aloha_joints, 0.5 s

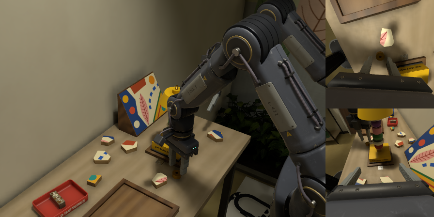R joints -5 54 -38 82 -116 -82 40, 535 -162 914, 3 83 -56, 100 -4 -1, 110. L joints -26 48 -16 101 -12 38 93, 464 95 846, 0 0 -100, 93 -36 0, 41. Torso joints 518. Base. Camera 132 832 1566, 40 -74 -54, -87 -49 4
[-0.451, 0.846, -0.282, 1.758, -0.213, 0.657, 1.627, 0.37, -0.095, 0.950, -0.662, 1.435, -2.017, -1.426, 0.694, 1.00, 0.518, 0.000, 0.000, 0.000]

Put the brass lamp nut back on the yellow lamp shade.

[-0.429, 0.914, -0.284, 1.745, -0.208, 0.598, 1.628, 0.37, -0.095, 0.950, -0.662, 1.435, -2.017, -1.426, 0.694, 1.00, 0.518, 0.000, 0.000, 0.000]
